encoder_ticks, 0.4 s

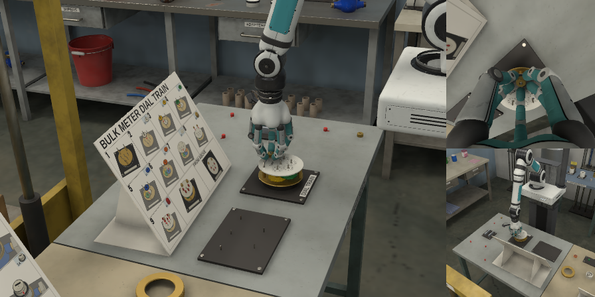R joints -7 38 126 0 16 -170, 456 47 75, 0 0 -100, -100 5 0, 24, tips 0 -20 147, 19 -6 147, 12 16 147, -12 16 146, -19 -7 146. Torso joints 824. Base. Camera -23 1389 852, 37 -80 -47, -92 -40 -4
1973,2481,3479,2044,2233,110,24,0,-20,147,19,-6,147,12,16,147,-12,16,146,-19,-7,146,824,0,0,2048

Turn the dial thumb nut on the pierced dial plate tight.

1975,2482,3481,2053,2227,133,15,0,-14,147,14,-4,147,9,11,147,-9,12,147,-15,-5,147,824,0,0,2048
